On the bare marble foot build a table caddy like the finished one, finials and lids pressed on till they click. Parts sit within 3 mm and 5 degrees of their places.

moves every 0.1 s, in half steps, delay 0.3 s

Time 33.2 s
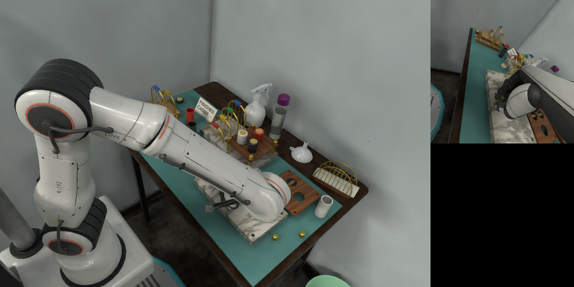C543 R522683379497599510485489598002t522554676i534578679m509577677r486560581l469559574e448566341

Rt500498500i500502500m500503500
R499498502t500497500i500502500m500503500
R499498502t500494500i500507499m500506500r500499502l501500502
Rt499489500i499512499m500512500r500497504l501498505
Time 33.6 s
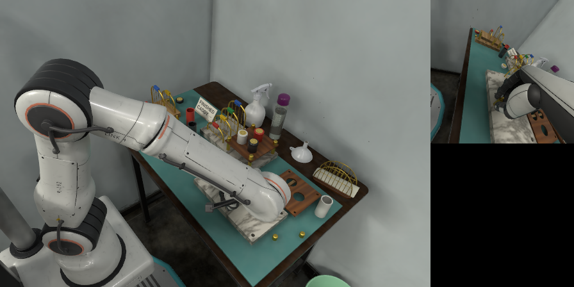C543 R522682379497599510485490598006t522552677i535580679m509579677r486561580l469559573e448566341

Rt499492500r500498504l500499504
Ri499505500r500496505l501496505
Rr500499508l501497505
R500488500i500499500
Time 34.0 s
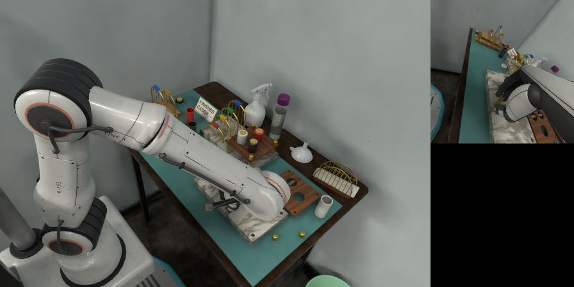C543 R522682379497599510485490598027t522543677i534591678m509590677r486558584l469557577e448566341

R500474500r500501505l501500502
R500456500l501501502
R498444499
R487450510500498500500l500501502
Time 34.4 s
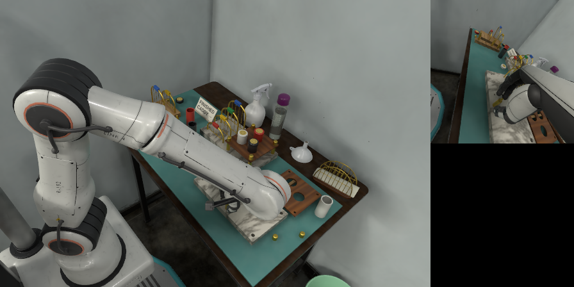C543 R522680379497599510485489598029t521542677i534592678m509592677r486557592l470554582e447566341

R471466528500496500500
R452480549499494502500
R438486563499492502500
R430488570500490500500
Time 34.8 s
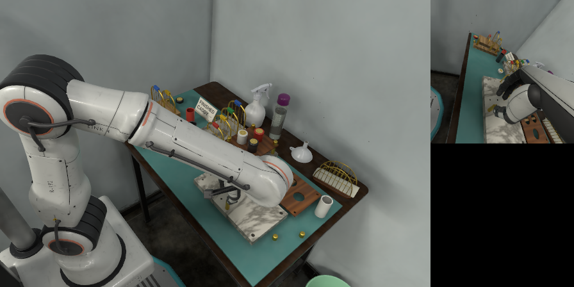C543 R519670382497599510484490598028t521542677i534591678m509592677r486557594l470555584e439565341

R426490572502490501500
R425492570502490501500
R429494569502492501500
R427494570502492501500
